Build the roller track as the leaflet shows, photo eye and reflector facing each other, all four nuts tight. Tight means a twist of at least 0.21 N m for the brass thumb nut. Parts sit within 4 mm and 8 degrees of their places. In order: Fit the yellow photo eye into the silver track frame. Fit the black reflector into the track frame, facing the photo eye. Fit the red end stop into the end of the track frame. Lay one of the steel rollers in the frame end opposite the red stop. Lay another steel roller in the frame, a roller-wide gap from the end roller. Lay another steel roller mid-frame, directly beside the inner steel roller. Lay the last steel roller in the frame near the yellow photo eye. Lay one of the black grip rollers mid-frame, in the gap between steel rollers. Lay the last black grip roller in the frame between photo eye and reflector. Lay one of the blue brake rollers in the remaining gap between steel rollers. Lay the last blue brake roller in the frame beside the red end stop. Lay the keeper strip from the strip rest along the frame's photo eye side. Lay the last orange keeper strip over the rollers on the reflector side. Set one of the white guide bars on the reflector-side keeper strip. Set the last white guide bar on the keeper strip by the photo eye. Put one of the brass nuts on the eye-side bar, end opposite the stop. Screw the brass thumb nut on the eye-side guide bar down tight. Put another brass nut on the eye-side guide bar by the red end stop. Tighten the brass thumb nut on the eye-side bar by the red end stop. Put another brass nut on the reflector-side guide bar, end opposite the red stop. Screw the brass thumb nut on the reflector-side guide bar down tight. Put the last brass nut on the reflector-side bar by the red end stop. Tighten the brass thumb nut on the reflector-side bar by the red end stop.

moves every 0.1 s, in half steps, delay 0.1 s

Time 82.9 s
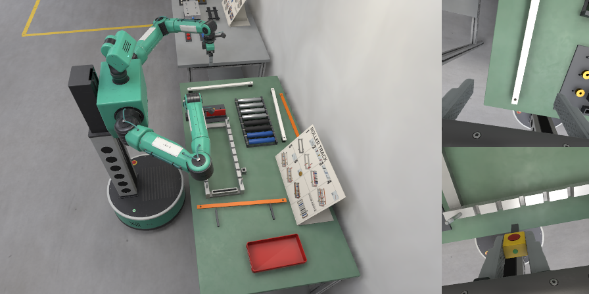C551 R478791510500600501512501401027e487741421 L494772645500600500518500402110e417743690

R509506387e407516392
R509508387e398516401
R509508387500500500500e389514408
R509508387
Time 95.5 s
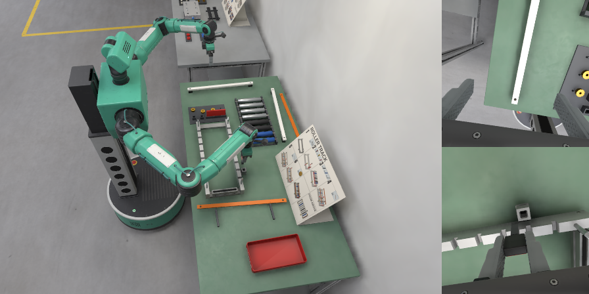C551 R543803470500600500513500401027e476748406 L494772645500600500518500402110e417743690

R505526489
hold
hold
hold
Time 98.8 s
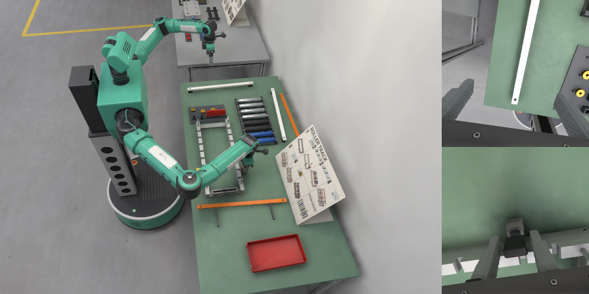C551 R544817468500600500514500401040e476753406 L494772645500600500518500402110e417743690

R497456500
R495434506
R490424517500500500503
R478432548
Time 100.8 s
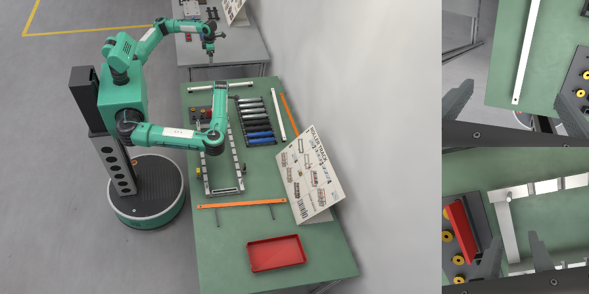C551 R510802551500600499514499401035e501745456 L494772645500600500518500402110e418744690

R456502599
R463502581
R472500557
R486500528
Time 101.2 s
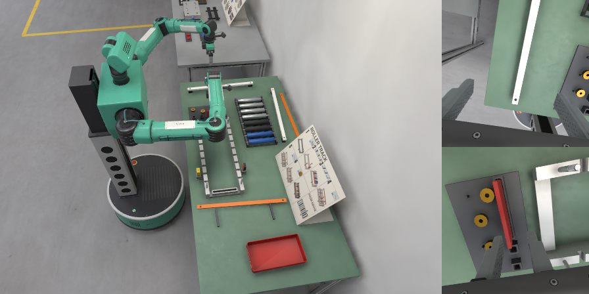C551 R501803571500600500514500401032e503746478 L494772645500600500518500402110e418744690

R493498507
hold
hold
R510522500 Le500490500
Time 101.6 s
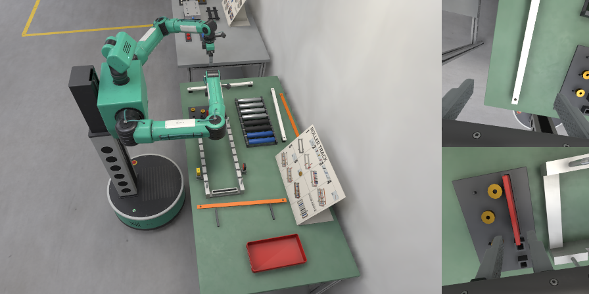C551 R501803572500600500514500401032e503746479 L494772645500600500518500402110e418744690

R518548501
R518566501501500502500
R512568499
R504556499
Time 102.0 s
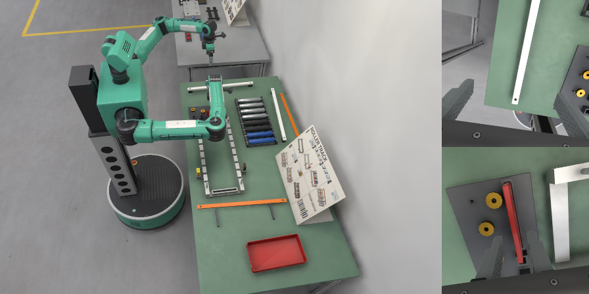C551 R504815573499600500514500401032e503752480 L494772645500600500518500402110e417742690

R499538498
hold
R499504498
hold
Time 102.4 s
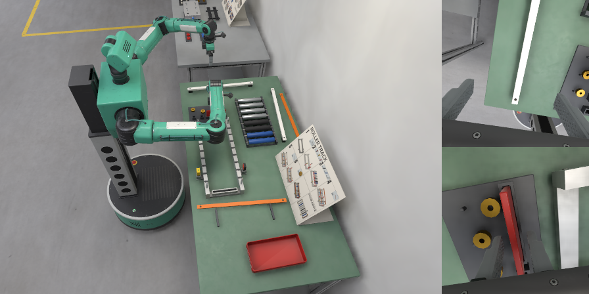C551 R504820573499600500514500401032e503755480 L494772645500600500518500402110e417742690

R498498497502500499468
hold
hold
hold
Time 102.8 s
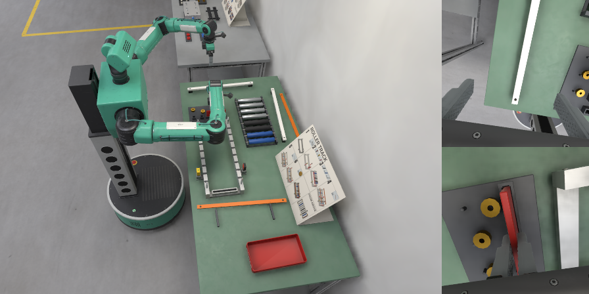C551 R504820573500600501514501401007e503755480 L494772645500600500518500402110e417742690

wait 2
R499480498
R499458498
R499432498
R498414497
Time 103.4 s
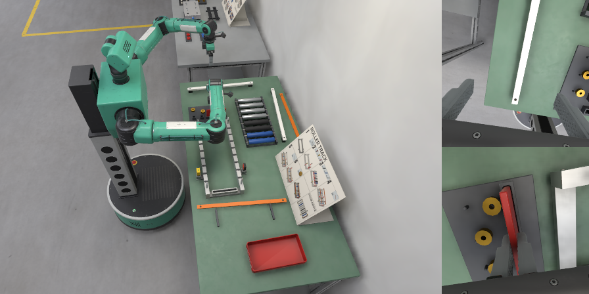C551 R504817573500600501514501401007e503753480 L494772645500600500518500402110e417742690

R498400497
R500390497
R500386497
R500386493
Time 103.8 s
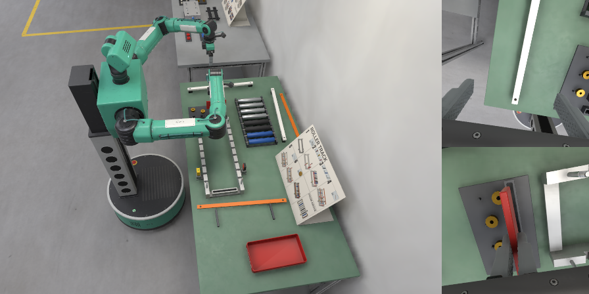C551 R505794573500600501514501401007e502740479 L494772645500600500518500402110e417742690

R503392480
R510400463
R519422434
R527450411
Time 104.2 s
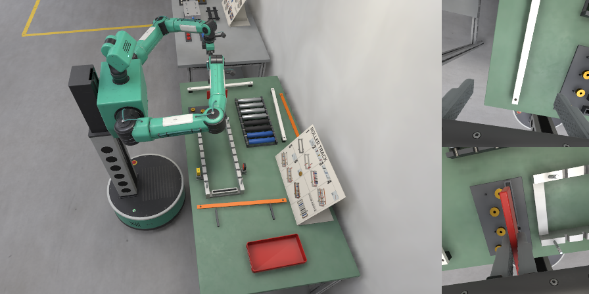C551 R506773568500600501514501401007e501730473 L494772645500600500518500402110e417742690

R534480397e494496413
R534502394e490506408
R533514395
R531518393
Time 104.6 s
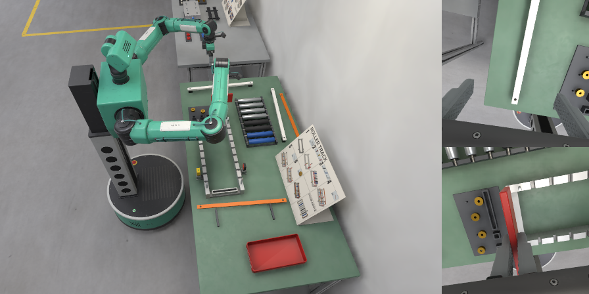C551 R513769550500600501514501401007e500730458 L494772645500600500518500402110e417742690

R534518394
R534518394
R534518394
R533518392
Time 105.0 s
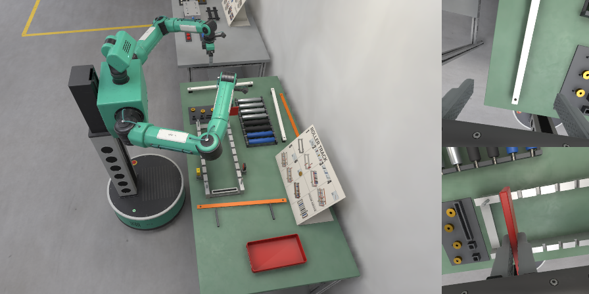C551 R520773528500600501514501401007e496735439 L494772645500600500518500402110e417742690

R531518393e465516424
R533518395e463510433
R533518395
R534518394
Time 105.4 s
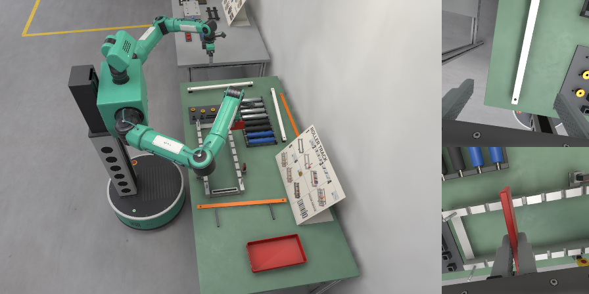C551 R527778506500600501514501401007e488738423 L494772645500600500518500402110e417742690

R535516395
R534518397
R533518395
R533518395
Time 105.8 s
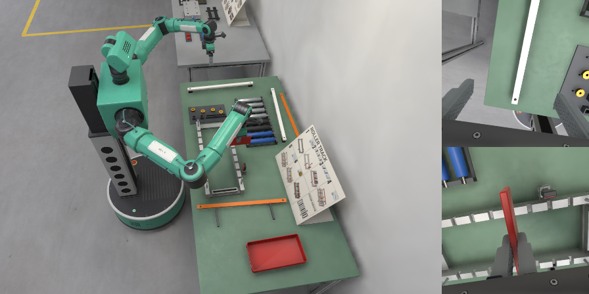C551 R536782481500600501514501401007e478743408 L494772645500600500518500402110e417742690

R530518394e466508463
R521518393e464502464
R498518395
R472516400
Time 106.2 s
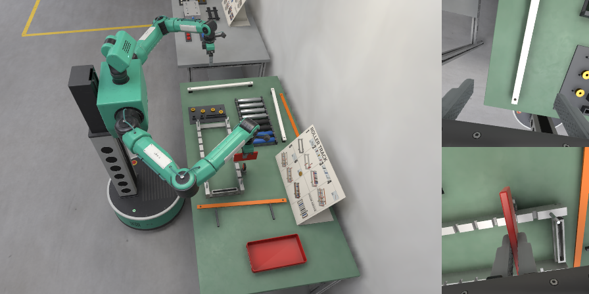C551 R541786462500600501514501401007e471744401 L495772645500600500518500402110e417742690

R442512413
R418510428
R403508444
R398512455498500501500
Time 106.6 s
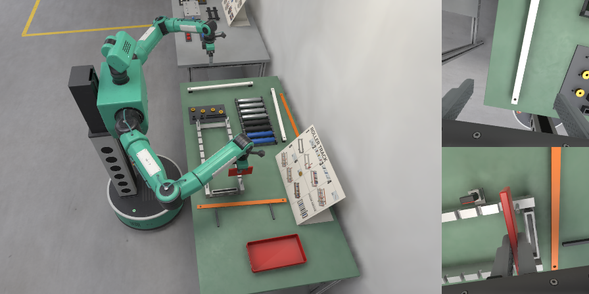C551 R529790442501600500514500401007e451747386 L494772645500600500518500402110e417742690

R407532464
R422552470
R450560482
R475552493
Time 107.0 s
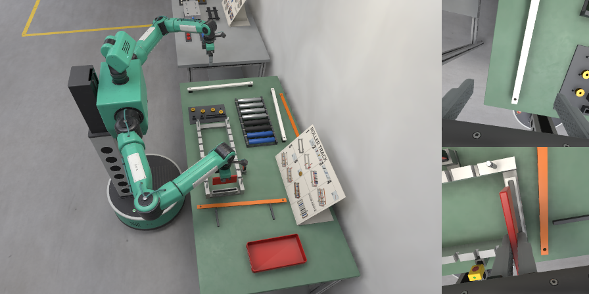C551 R511798434501600499514499401007e435749379 L494772645500600500518500402110e417742690

R492532499
hold
hold
R497496502
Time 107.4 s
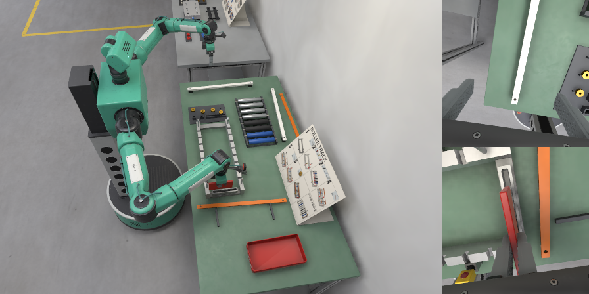C551 R510804434500600499514499401007e435749379 L495772645500600500518500402110e417742690

R501498502
R518508504
R535520507
R530528508
